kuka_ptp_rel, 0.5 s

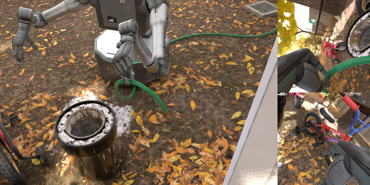R joints 24 63 123 58 -94 36, 567 -452 397, 0 0 -100, 100 0 0, 114, tips 18 -13 147, 25 124 148, 5 125 149, -15 125 145, -33 123 122. L joints 50 24 117 -2 -106 -20, 729 358 535, 39 57 -72, -92 28 -28, 6, tips 19 -39 148, 19 -72 150, 8 -53 75, -12 -51 67, -26 -50 61. Torso joints 78. Camera 1436 763 1205, -65 -34 -68, -40 91 -7

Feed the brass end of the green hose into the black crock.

L: PTP_REL {A1 9.27, A2 -5.61, A3 -2.85, A4 7.17, A5 -0.33, A6 -5.21}
L: GRIP(0.0)
